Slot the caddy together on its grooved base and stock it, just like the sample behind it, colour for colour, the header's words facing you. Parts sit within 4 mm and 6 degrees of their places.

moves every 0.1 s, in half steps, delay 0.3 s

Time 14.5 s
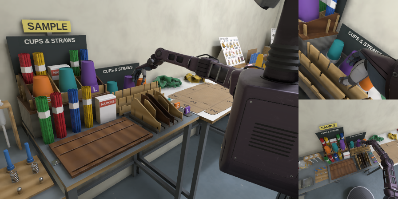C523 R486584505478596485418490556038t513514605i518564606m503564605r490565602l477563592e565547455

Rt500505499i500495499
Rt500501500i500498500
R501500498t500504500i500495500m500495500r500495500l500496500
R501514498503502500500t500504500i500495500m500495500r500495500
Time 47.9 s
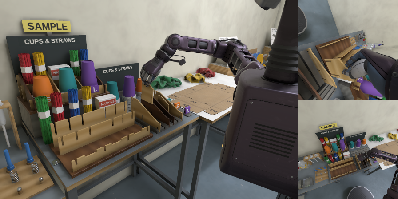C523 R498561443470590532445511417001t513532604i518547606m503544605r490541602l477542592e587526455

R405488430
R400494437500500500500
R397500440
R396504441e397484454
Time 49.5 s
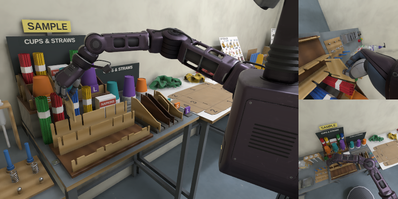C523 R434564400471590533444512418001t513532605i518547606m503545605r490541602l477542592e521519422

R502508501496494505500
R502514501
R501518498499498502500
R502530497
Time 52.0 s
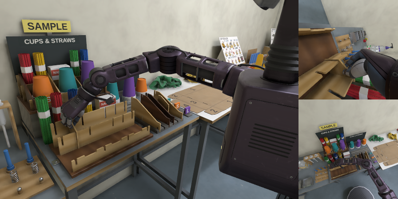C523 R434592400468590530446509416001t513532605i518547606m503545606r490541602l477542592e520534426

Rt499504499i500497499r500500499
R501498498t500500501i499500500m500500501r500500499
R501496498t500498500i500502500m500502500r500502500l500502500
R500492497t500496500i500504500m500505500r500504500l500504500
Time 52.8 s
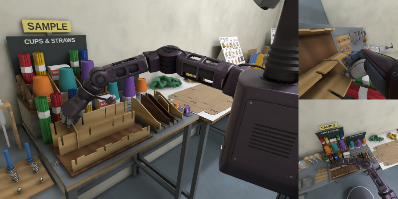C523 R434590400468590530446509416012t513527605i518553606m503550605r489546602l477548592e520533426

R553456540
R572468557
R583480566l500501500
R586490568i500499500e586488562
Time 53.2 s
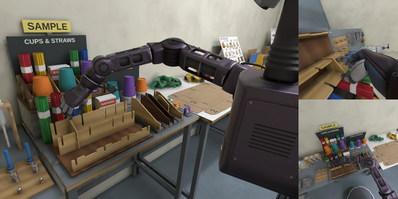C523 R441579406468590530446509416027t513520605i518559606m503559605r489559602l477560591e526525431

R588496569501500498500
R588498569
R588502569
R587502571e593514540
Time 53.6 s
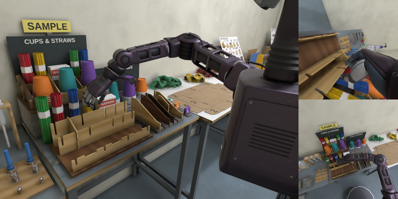C523 R457577418468590530446509416026t513520605i518559606m503559605r489559602l477561592e544523444

R587504571501502498500e593516533
R585506570e591520526
R585508570e594526521
R586510568e592528514
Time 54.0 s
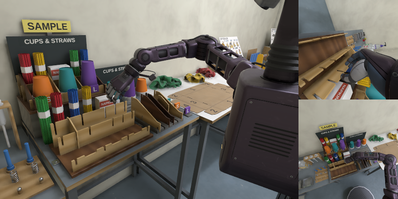C523 R477578435468590531446509417026t513520605i518558606m503559605r489559602l477561592e563526453

R586510568e591532509
R585512567e586532502
R585514567e582532497
R585514567e579528492
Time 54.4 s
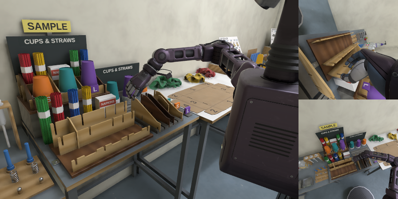C523 R495580449468590531446509417026t513520605i518558606m503559605r489559602l477561592e583532456

R585514567
R584516564501502498500
R573516556
R557512543
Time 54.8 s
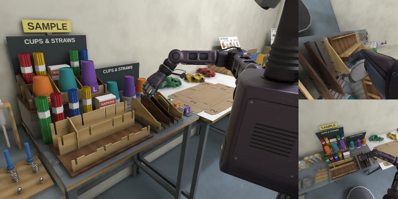C523 R513583463468590531446509417026t513520605i518558606m503559605r489559602l477561592e599538454

R530506523
R510502507
hold
hold
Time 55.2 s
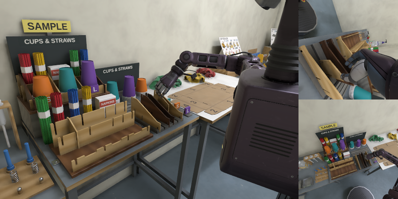C523 R523585471469590531445510417026t513520605i518558606m503559605r489559602l477561592e607541452

hold
R500516497t500506500i500493500m500495500r500495500l500495500
R500532497
R500540497t500505500i500493500m500494500r500495500l500495500
R500536497t500505500i500493500m500494500r500494500l500495500
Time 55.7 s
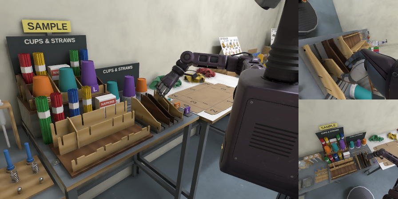C523 R523586471469590532445510417026t513520605i518558606m503559605r489559602l477561592e607542452

R500522497t500505500i500493500m500494500r500495500l500495500
Rt500505500i500492500m500494500r500494500l500495500
Rt500505500i500494499m500494500r500494500l500495500
Rt500501500i500497499m500494500r500494500l500495500
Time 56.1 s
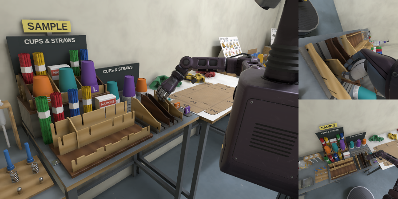C523 R523594471469590532445510417008t513528605i518547606m503550606r489550602l476553592e607542452

Rt500505498i500496498m500499499r500492500l501491500
Rt501511496i499494498m501500498
Rt501513496
R498492499t500512497l500498500
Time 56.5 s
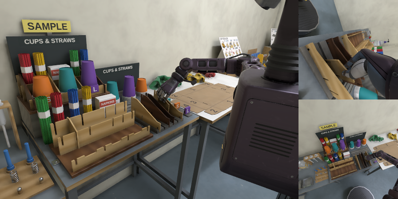C523 R523594471469590532445510417003t513528606i518544606m503544606r489544603l476547592e607542452

R498480499t500510497
R500454497
R498424496
R494402488r501498499
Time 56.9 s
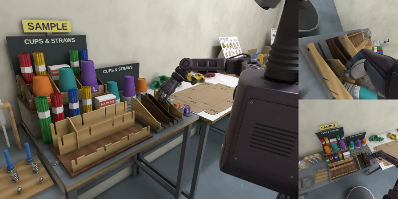C523 R523593471469590532445510417002t513530605i517544606m504544604r489539603l477541592e607542452

R487394480
R475402466
R462420451
R448440436e462462507
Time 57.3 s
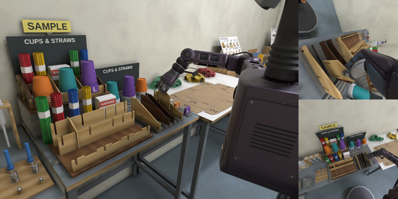C523 R522574469469590532445510417002t512530605i517544606m504544604r489540603l477540592e606540452

R435456423e451460508
R425472420e442460507
R416488419
R410496430500500500500
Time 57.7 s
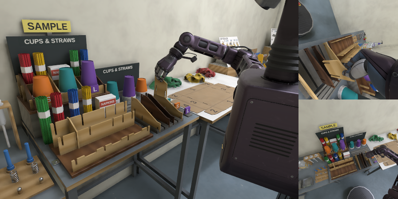C523 R512561457469590532445510417002t512530605i517544606m504544604r490540603l477540592e599533454

R406504436
R400510447
R394516455
R401520465e405484483
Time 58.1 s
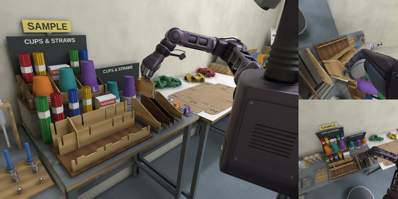C523 R496559444470590532445511417002t512530605i517544606m504544604r490540603l477540592e582525455

R417520474e420492482
R442512484e448496486
R473506492
hold
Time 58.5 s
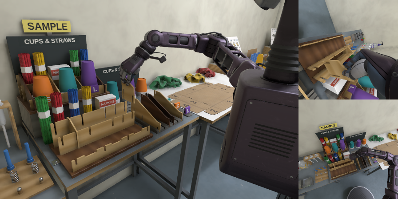C523 R476563436470590532445511417002t512530605i517544606m504544604r490540603l477540592e563522452

hold
hold
R501504498496506505500
R504508498494512508500
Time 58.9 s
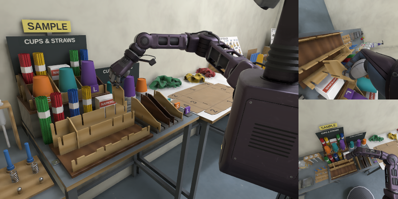C523 R470564435470590532445510417002t512530605i517544606m504544604r490540603l477540592e560522451

R506514499495510506500
R503516500
R500528497
R500540497
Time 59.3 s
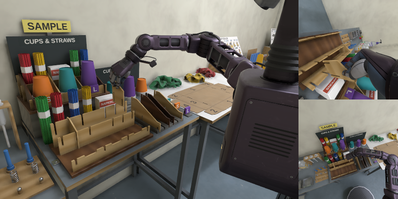C523 R471565435468590531440506420002t512530605i517544606m504544604r490540603l477540592e562523452

R500550497
R501550498t502510497i500495499r500497498
R502534497
hold
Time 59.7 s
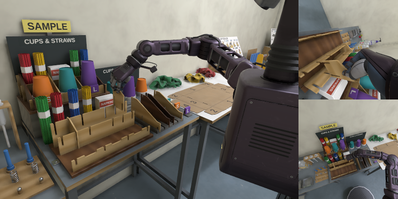C523 R471572435468590531440506420002t512530605i517544606m504544604r490540603l477540592e562526452

hold
R500498497
hold
R500500497501496498500
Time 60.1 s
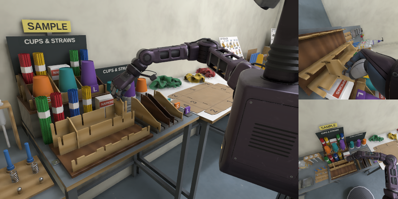C523 R471578435468590531440506420002t513530605i518545606m504544604r489539602l477540592e561528453

R500504500502490497500
R500512500501490496500e491504498
R500522500e497508500
R500534497500498500500e499512502
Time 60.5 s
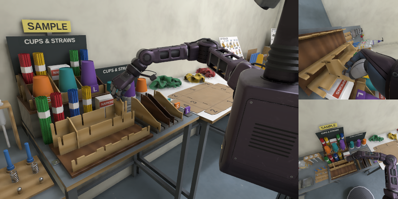C523 R471578435468590530443507418002t513530605i518545606m504544604r489539602l477540592e561529453

R501542496t500509497i499493498r501499500e496518502
R501546496e496520502
R501546498e496522502
R501538498e499516502
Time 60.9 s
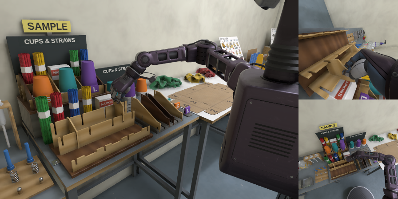C523 R471584435468590529445507417002t513530605i518545606m504544604r489539602l477540592e560531453

hold
hold
hold
hold
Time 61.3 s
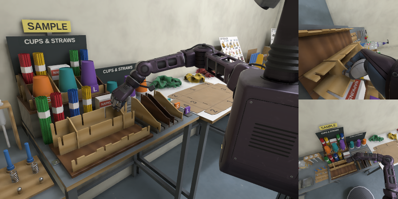C523 R471592435468590529445507417002t513530605i518545606m504544604r490540603l477540592e559534453

Rt500504499i500497499r500499499
R500498497t500499500i500501500r500499500
R500496497t500498500i500502500m500502500r500502500l500502500
R500492497t500497499i500505500m500505500r500504500l500504500
R501474498t500491500i500515500m500511501r500518501l500512500
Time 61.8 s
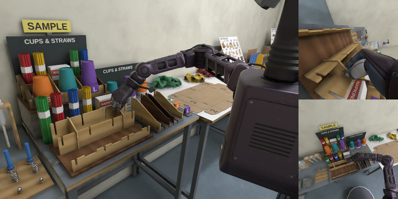C523 R471592435468590529445507417004t513528605i518545606m504544604r489540603l477540592e559534453

R503454500t500488499i500519499m500511501r499520501l499517500
R510448503t500494500i500512498m500508501r500514500l500513500
R520454510t500499500i500504499m500504501r500505499
R544472528501500498500i500499500l501504500
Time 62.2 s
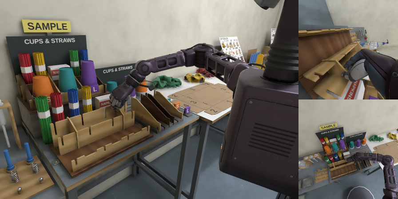C523 R471587435468590529445507417022t513520605i517556607m504554605r489555604l476552592e560532453

R566488545503500500500i500498500e569504515
R580506560503500500500m499501500e582510514
R580516566504500498500
R565522560
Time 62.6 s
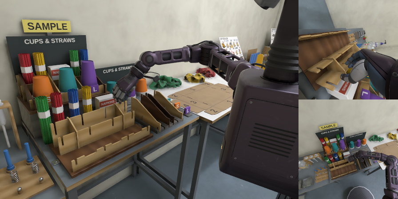C523 R479581441468590530445508417027t513519605i517560605m504558606r489560603l477560592e569531455

R548522549
R525514527
hold
R501500498
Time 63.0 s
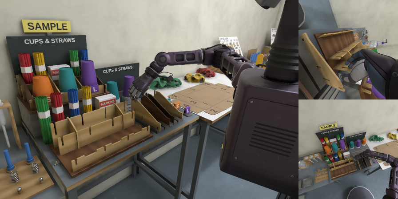C523 R493585454469590531445510417027t513519605i517559605m503559605r489560603l477560592e582535456

hold
hold
R498518499t500505500i500495500m500494500r500494500l500495500
R498536499501500498500
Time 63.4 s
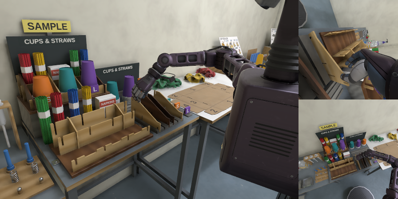C523 R494586455469590532445510417027t513519605i517559605m503559605r489560603l477560592e583536456

R500546497t500505500i500495500m500494500r500494500l500495500
R500540497t500505500i500494500m500494500r500494499l500495500
R500526497t500505500i500494500m500494500r500494500l500494500
Rt500505500i500494500m500494500r500494500l500494500
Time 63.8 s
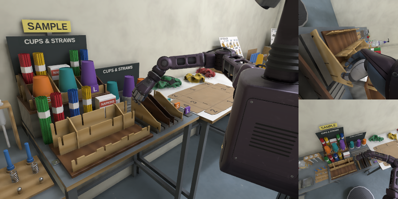C523 R494593455470590532445511417016t513525605i517553605m503552606r489553603l477555592e582538457

Rt500505500i500494500m500494500r500495500l500494500
Rt500505500i500494500m500494500r500494500l500494500
Rt500501499i500496499m500499499r500493500l500494500
Rt500506498i500496498m501499499l500495500
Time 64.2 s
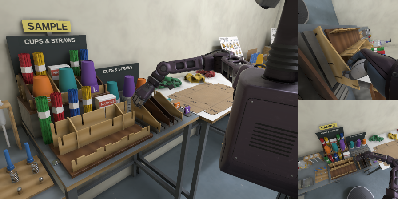C523 R494595455470590532445511417003t513530605i518547606m503545606r489546602l477547592e582539457

Rt500511496i500495497m501499498
R500492497t500510497
R500478497i499494498m500498499r501499499l500498499
R500452497r501497499
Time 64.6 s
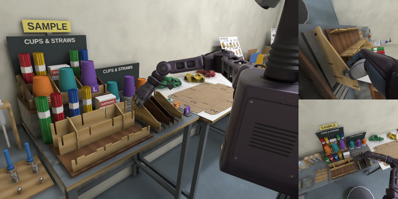C523 R494595455470590532445511417001t513531604i518546606m504544605r489540603l476542592e582539457

R498426493e507472498
R490404487r500498499e495462496
R478396476e481462496
R461402463e463458492
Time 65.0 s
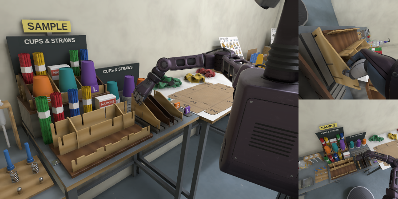C523 R493584454469590532445511417001t513531604i517546606m503543605r489539602l476540591e583536456

R444418448
R431440435
R424460428
R421480422e417468474
